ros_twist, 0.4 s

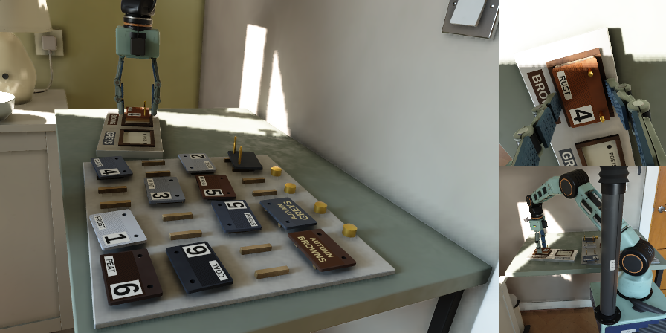R 483 395 53, 0 0 -100, 96 -29 0, 64. Base. Camera 195 -588 319, 50 78 -37, 86 -50 11

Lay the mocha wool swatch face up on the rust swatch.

twist: {linear: {x: 0.001, y: -0.030, z: 0.052}, angular: {x: 0.00, y: 0.00, z: 0.00}}
gripper: {position: 0.064}
cmd_vel: {linear: {x: 0.000, y: 0.000}, angular: {z: 0.000}}
